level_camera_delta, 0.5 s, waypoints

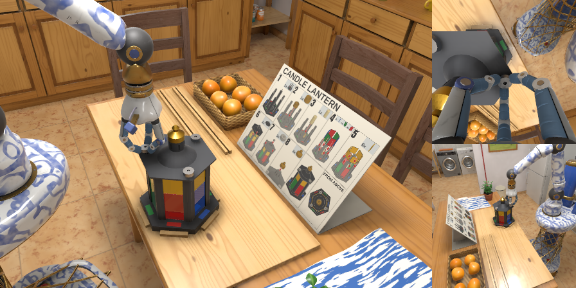R -154 555 702, 0 100 0, -82 0 57, 18, tips 0 -15 143, 15 10 145, -14 9 145. Base. Camera 763, 2 61 79, 100 -3 0

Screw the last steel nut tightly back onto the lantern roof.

R500503500500513498485t501520488i469481475m529488480 B500500500
